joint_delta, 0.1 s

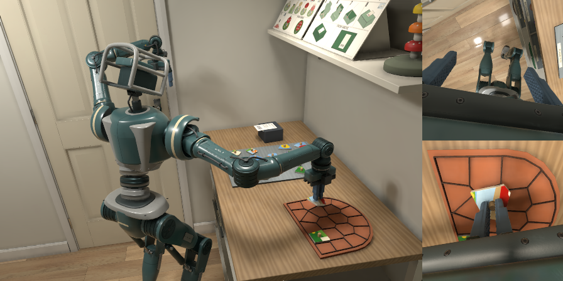R joints 103 113 -98 78 -97 94 -90, 181 -711 73, -1 0 -100, 82 -58 -1, 10. L joints 153 31 -120 90 -39 99 -131, 386 158 388, 0 0 -100, 0 -100 0, 110. Torso joints 357. Base. Camera -866 -915 834, 76 48 -44, 51 -86 -7

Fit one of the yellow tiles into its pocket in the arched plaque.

R493501498472503489419490 B500500500
